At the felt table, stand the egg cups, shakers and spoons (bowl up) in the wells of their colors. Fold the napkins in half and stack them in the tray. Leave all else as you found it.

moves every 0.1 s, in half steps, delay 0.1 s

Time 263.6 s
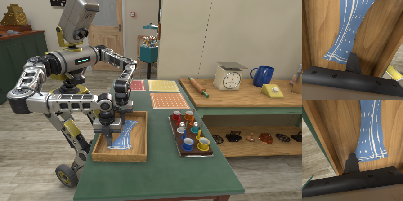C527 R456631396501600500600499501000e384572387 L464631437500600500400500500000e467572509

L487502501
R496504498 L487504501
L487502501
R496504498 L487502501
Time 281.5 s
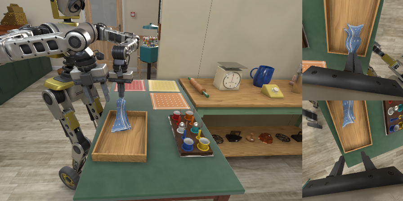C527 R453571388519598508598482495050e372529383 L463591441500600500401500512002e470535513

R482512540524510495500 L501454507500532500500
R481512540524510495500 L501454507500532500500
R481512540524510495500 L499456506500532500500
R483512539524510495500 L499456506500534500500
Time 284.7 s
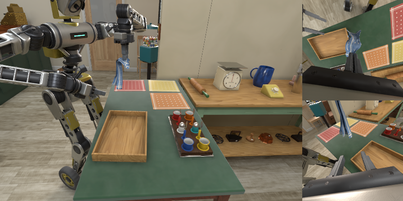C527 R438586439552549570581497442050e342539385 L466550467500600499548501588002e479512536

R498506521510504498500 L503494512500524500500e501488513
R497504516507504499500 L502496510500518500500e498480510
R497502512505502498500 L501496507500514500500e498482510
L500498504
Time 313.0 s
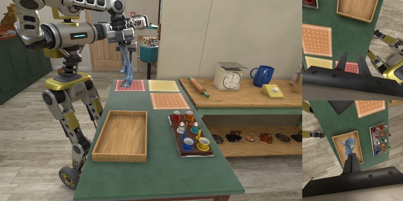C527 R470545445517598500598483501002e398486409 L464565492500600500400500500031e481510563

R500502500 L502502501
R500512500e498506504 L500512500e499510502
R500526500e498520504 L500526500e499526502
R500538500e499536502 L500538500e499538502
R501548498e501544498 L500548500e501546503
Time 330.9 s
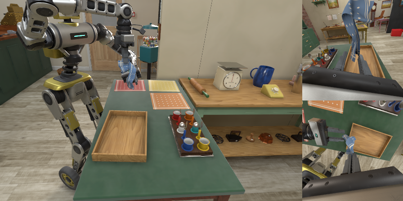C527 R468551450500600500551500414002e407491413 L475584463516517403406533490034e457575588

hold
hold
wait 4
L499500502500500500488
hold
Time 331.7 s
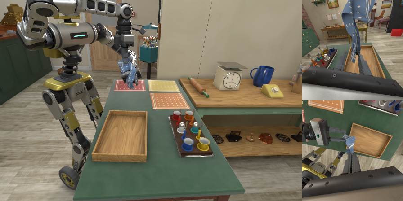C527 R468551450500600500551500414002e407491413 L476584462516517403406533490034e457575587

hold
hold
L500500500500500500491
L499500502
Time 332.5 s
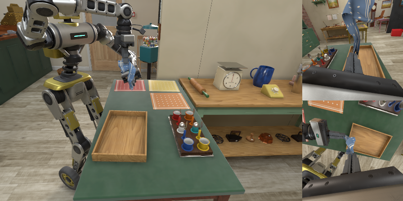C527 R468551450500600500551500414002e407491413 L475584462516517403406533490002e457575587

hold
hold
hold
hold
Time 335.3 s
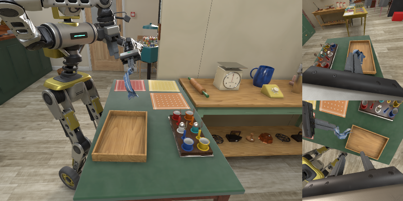C527 R458541437515598514556503417047e386492396 L474563466514546412405531502002e472556584

R481518474511496490500 L495480511525500502500
R481518474512496488500 L493478510525502502500
R481520474513494486500 L495478511524502504500
R481524474515494487500 L495480511526502505500
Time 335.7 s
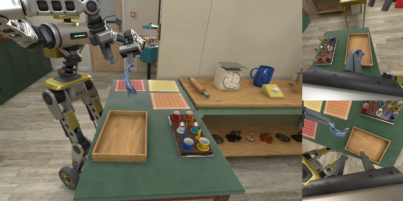C527 R454545432523595523559505420047e376500389 L473559468512562422404528508002e477548578

R482526481515494485500e447532481 L495480511527502503500
R484524487515494485500e448532484 L494480508525502502500
R487524494515494485500 L494482508524500504500
R489528500515494485500 L494484508524500504500
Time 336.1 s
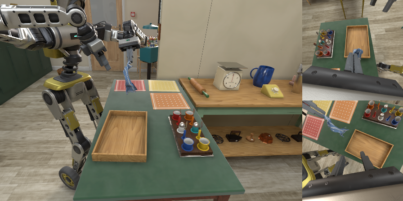C527 R450551427532588534564507423047e365507385 L472554470509576435404524514002e481540571

R491530507514492482500 L495486507523502503500
R492530509516492483500 L496486505521502502500
R493530510516492483500 L496488505521500502500
R492530509516494483500 L496488505521500502500
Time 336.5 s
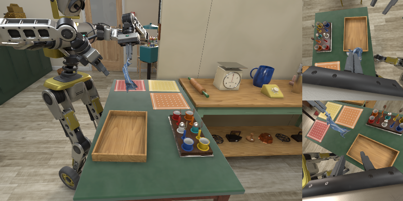C527 R448557428540579546568507428047e357515383 L470551472507586449403518518002e483534564

R492530509517494481500 L496488505519502502500
R491530511519492482500 L495488507519502502500
R491530511518492484500 L495488507521500502500
R492530509516492483500 L498488506521500502500
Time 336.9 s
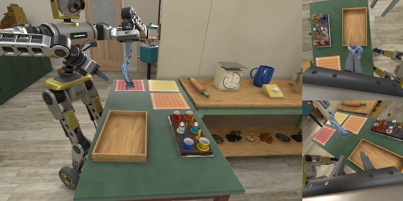C527 R446563431547567558573507432047e350522383 L469548473505592462403514521002e484528557

R492528509516492483500 L496486505518502503500
R492528509516494483500 L495486507518502503500e497464481
R492528509517494481500 L495486507521500502500e495450482
R490530509517492481500 L495486507521500502500e493450482
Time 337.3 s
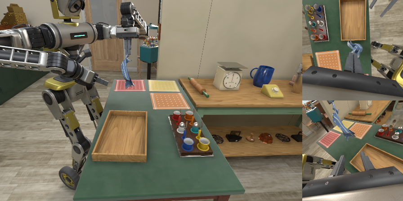C527 R444570433551553568578506437047e346527383 L469545474503597476403509523002e483522551

R490530509516492483500 L496486505519502502500e491452485
R490528509516492483500 L496486505518502503500e490456483
R492524509515494485500 L496488505516500503500e490462483
R492520508513496486500 L496490505514500502500e491470485
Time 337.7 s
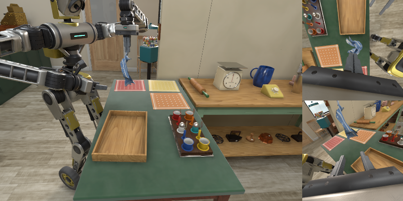C527 R442576435553537576582503442047e345532383 L468542476501600490403504525002e481512547

R493516506509496489500 L498492504513502501500e491476490
R497512503506496492500 L499494502508502501500e492480492
hold
hold
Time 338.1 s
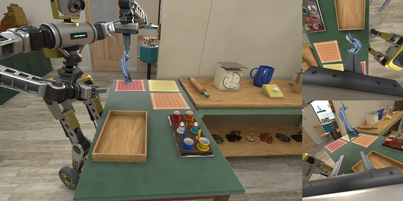C527 R441580436553526580583500445047e346535383 L467541476500600500403500526002e480506545

L499500502
hold
hold
hold
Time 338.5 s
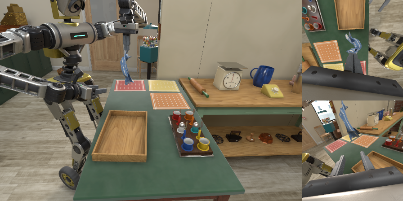C527 R441580436553526580583500445047e347535383 L467540476500600500403500525002e480506545

hold
hold
hold
hold
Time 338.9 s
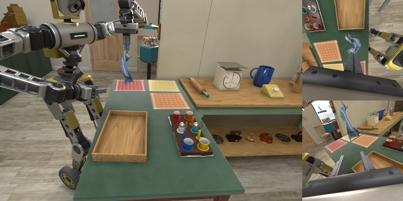C527 R441580436553526580583500445047e347535383 L467540476500600500403500525002e480506545

hold
hold
hold
hold
hold
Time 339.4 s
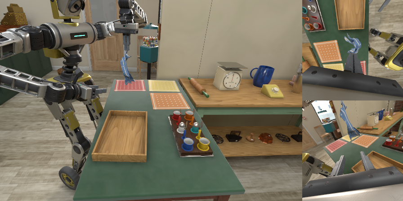C527 R441580436553526580583500445047e347535383 L467540477500600500403500525002e480506545

hold
hold
hold
hold
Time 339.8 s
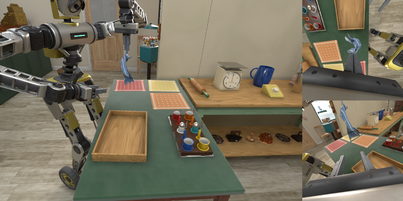C527 R441580436553526580583500445047e347535383 L467540477500600500403500525002e480506545

hold
hold
hold
hold
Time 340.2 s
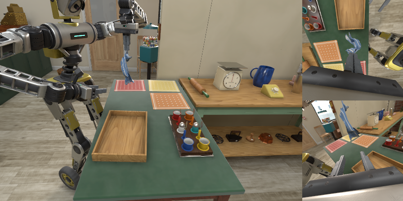C527 R441580436553526580583500445047e347535383 L467540477500600500403500525002e480506545

hold
hold
hold
hold
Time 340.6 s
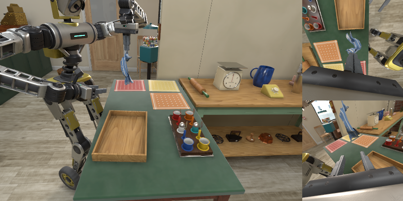C527 R441580436553526580583500445047e347535383 L467540476500600500403500525002e480506545

hold
hold
hold
hold
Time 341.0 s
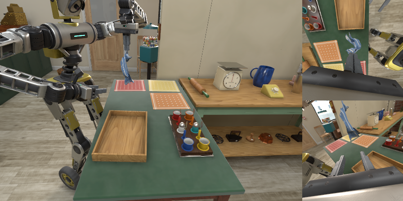C527 R441580436553526580583500445047e347535383 L467540476500600500403500525002e480506545

hold
hold
hold
hold
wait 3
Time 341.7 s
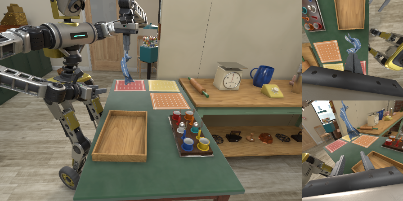C527 R441580436553526580583500445047e347535383 L467540476500600500403500525002e480506545

hold
hold
hold
hold
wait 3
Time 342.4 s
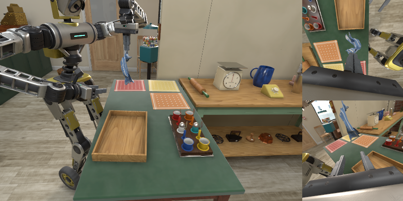C527 R441580436553526580583500445047e347535383 L467540476500600500403500525002e480506545

hold
hold
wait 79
R509500504501494498496
R523500508501486494491
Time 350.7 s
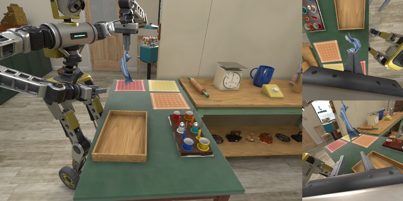C527 R441580436553526580583500445047e347535383 L467540476500600500403500525002e480506545

R536500511500480489500
R545498513499474487495
R548496514500472485500
R550498515500470485495
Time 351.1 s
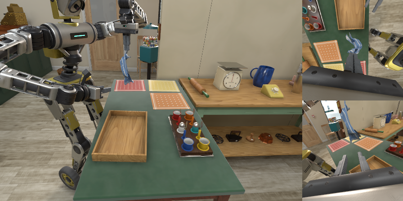C527 R448580438543523587590494457033e358539383 L467540476500600500403500525002e480506545

R550498515500470485500e594514515
R550498515498470484495
R550498515498472484500
R550500515500472485495
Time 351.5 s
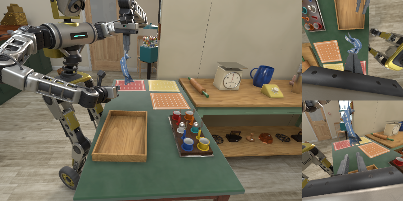C527 R458579441524519595596483479023e378542386 L467540476500600500403500525002e480506545

R548502521500472485500
R545504528499474487500
R532506542500482491500
R518508554500492496500
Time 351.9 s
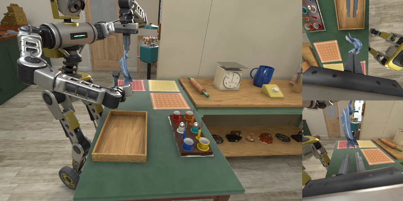C527 R469579446506517598596472499018e397546395 L467540476500600500403500525002e480506545

R508510552499498497500
R502508545
R501506533e506496502
R500504524
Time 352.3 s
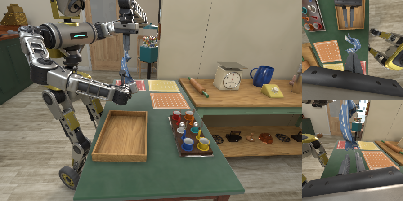C527 R471581456502518598595470503018e402548399 L467540476500600500403500525002e480506545

hold
R500502504
R500500500
hold
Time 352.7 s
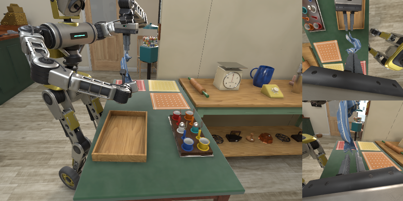C527 R471582460502518598595470503018e402547399 L467540476500600500403500525002e480506545

hold
hold
hold
hold
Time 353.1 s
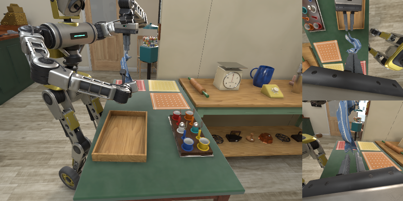C527 R471582460503518598595470503018e402547399 L467540477500600500403500525002e480506545

hold
hold
hold
hold
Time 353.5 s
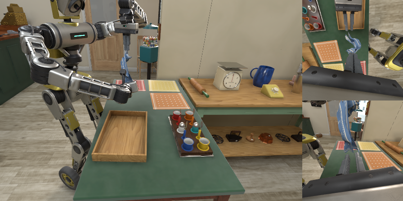C527 R471582460503518598595470503018e402547399 L467540477500600500403500525002e480506545

hold
hold
hold
hold
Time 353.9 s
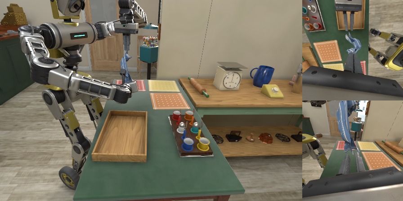C527 R471582460503518598595470503018e402547399 L467540477500600500403500525002e480506545

hold
hold
R500502509
R501504518
R499504522
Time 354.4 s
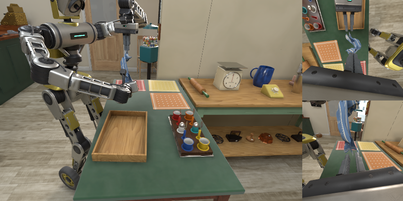C527 R471582461503518598595470503018e402547399 L467540476500600500403500525002e480506545

R500502520
R501502518
R502502516
R500502511
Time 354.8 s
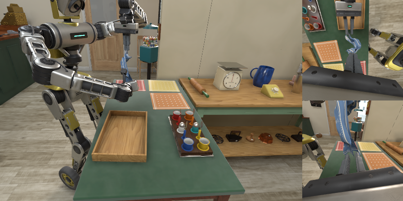C527 R471583465502518598595470503018e403548400 L467540476500600500403500525002e480506545

R500502504
hold
R500500500500500500482
hold
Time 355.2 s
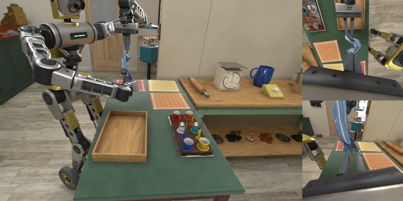C527 R471583466503518598595470503018e403548400 L467540476500600500403500525002e480506545

hold
hold
hold
hold
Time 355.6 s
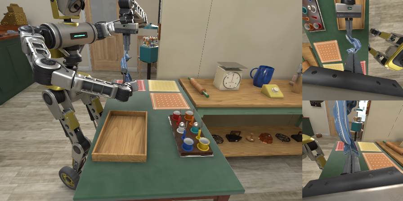C527 R471583466503518598595470503002e403548400 L467540476500600500403500525002e480506545

hold
hold
hold
hold
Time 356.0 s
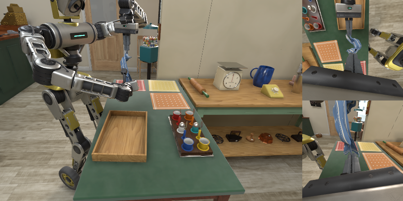C527 R471583466503518598595470503002e403548400 L467540476500600500403500525002e480506545

hold
R500502496502502501500 L502500501497500501500e499492508
R497502492 L503500503495500502500e499492517
R498502490502502501500 L502500505494500504500e500494520
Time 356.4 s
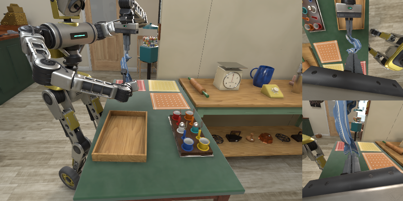C527 R471583465503517598595470502002e403549400 L467540477500600498403500525002e479505546

R498502490499502502500 L502502505494502504500e501496522
R498504490499504502500 L502502505493502501500
R496504489 L502502505493500501500
R496502489502504501500 L504502506495500502500
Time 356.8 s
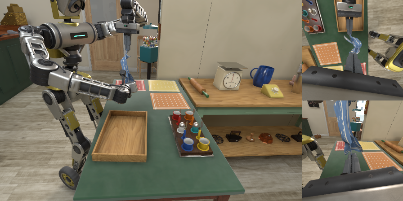C527 R471584463505517598596471500002e401549399 L468541478498600493403500526002e480504550

R498502488502504501500 L505504504494502504500
R498502490501504503500 L503504503492502503500
R496502489 L502502505493500501500
R496500489500504500500 L504502506495500502500
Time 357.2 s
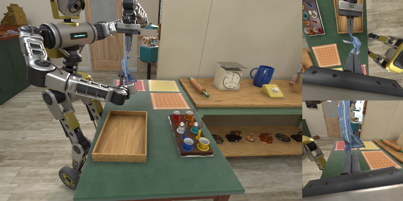C527 R470584461508516598596472497002e399549397 L468542479496599488404500527002e480506554

R497500488500504500500 L504502506495502502500
R498500490 L504504506495502502500
R496500489501502503500 L504504506495500502500
R497500488501504503500 L504504506495500502500
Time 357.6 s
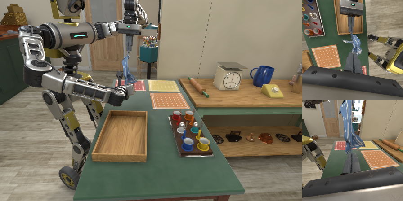C527 R469584459509516598596472495002e397549396 L469542480495599484404500527002e481508557

R497500488 L504504506495502502500
R496500489500504500500 L504504506493502501500
R496500489 L504504506493500501500
R496500489502502501500 L504504506494500504500
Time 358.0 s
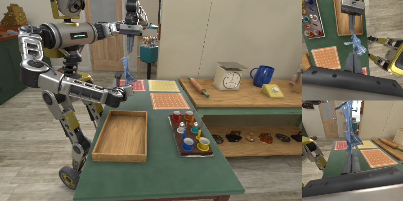C527 R468584456512516598596473492002e395549395 L470543481494598480404500528002e481510561

R496500489501502503500 L502504505494502504500
R498498490501504503500 L504506506495502502500
R495498491 L504506506495500502500
R496498489500502500500 L504506506495500502500
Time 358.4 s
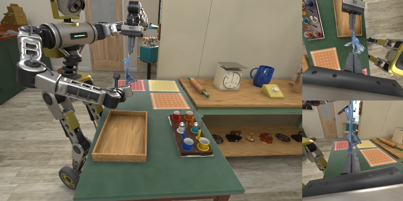C527 R468584454514515598596474490002e393549394 L471544483492597476404499529002e481512564

R496498489500504500500 L504506506495502502500
R496498489 L504506506495502502500e502518512
R496498489502502501500 L504506506495500502500e502520512
R496496489501502503500 L505506504495500502500
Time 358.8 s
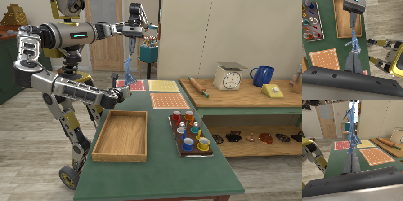C527 R467583452516515598596475489002e391548392 L472545484490595472404499529002e482515568

R496496489501504503500 L505506504495502502500
R496496489 L504506506495502502500
R498498490500502500500 L504508506495500502500
R498496490500504500500 L504508506495500502500
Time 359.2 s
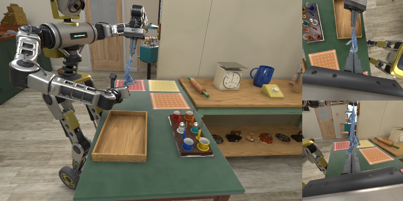C527 R466583450517515597596476487002e389548391 L473547485489594468405499530002e481518571

R496496489 L505508504495500502500
R495496491501502503500 L505508504495502502500
R495496491501502503500 L505508504495502502500
R496494489502504501500 L504508506495500502500
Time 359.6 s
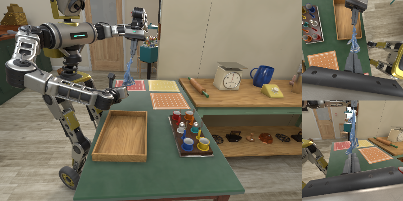C527 R465582448519515597596477485002e387547390 L474548486488593464405499530002e481520574

R496494489 L502508505495500502500
R497496492500504500500 L505508504495502502500
R496494489 L505510504493502501500
R496494489499504502500e494488493 L506510507495500502500
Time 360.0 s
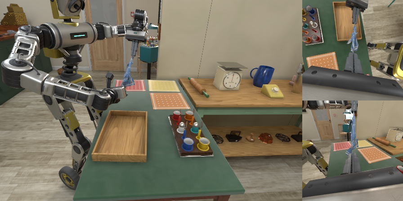C527 R464581445522515596596477482002e385547389 L475550487486591461405499531002e480522577

R500500500500500500500e500500500 L500500500500500500500
hold
hold
hold
hold
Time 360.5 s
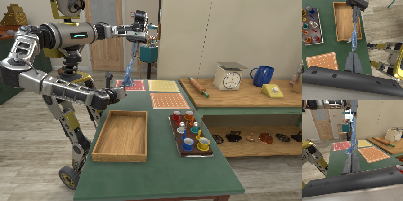C527 R464580445522515596596477482002e385546389 L475551487486591460405499531002e480523578

hold
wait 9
L499498502
R499502497 L500498504
R498504495 L502496505
